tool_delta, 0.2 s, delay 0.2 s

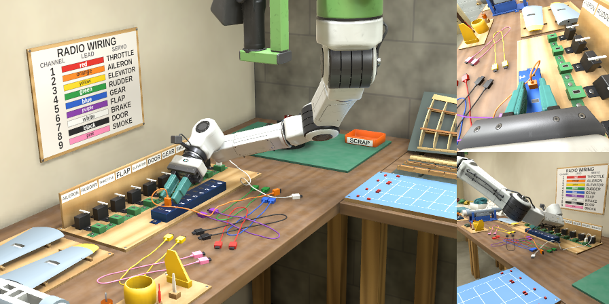R -181 699 1779, -46 58 -68, -83 0 56, 28. Base. Camera 756, -1 31 95, 100 3 0

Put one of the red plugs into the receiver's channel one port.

R504499474499500500500 B500500500
